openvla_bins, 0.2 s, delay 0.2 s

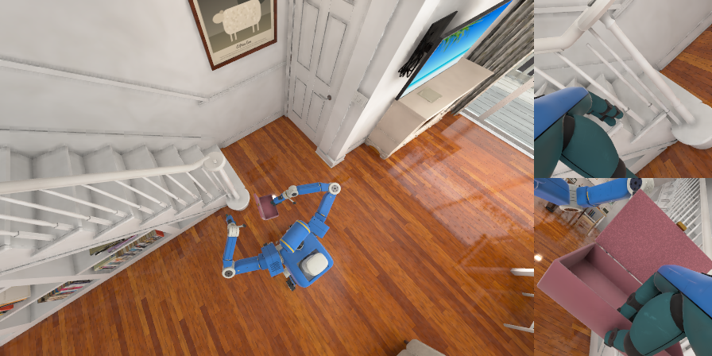R 61 233 1544, -33 52 79, -89 11 -45, 0, tips 15 32 124, 20 46 124, 3 47 123. L -282 358 1464, 0 36 93, 56 77 -30, 96, tips 15 12 123, 21 -106 124, 4 -106 125. Base. Camera 1930, -5 -43 -90

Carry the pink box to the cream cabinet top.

128 128 128 128 128 128 0 128 128 128 128 128 128 128 128 128 128 128 128 128 128 128 255 128 128 128 128 128 128 128 128 128 120 87 128
